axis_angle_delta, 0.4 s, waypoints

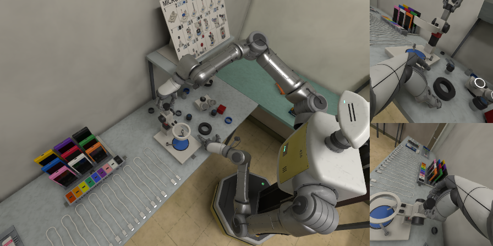R 737 -39 267, 2 2 -100, 67 74 3, 28, tips 15 28 134, 25 72 135, 7 72 135, -11 44 69. L 495 -88 49, 40 -77 -50, -89 -46 -1, 64, tips 10 4 134, 16 -106 135, 7 -47 80, -11 -44 71. Base. Camera 501 492 995, 13 -54 -83, -94 -34 7

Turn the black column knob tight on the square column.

right position: 0.0 0.0 0.0; rotation: 0.00 -0.01 -1.00 33.8; gripper: 1.2; thumb: 0.3 3.3 -1.2; index: -0.2 -1.6 -0.5; middle: -0.1 -1.7 -0.7; ring: 0.0 0.1 -0.5
left position: 0.0 0.0 0.0; gripper: 6.4; thumb: 0.1 0.0 0.0; index: 0.0 0.0 0.0; middle: 0.0 0.0 0.0; ring: 0.0 0.0 0.0
base: 0.0 0.0 0.0
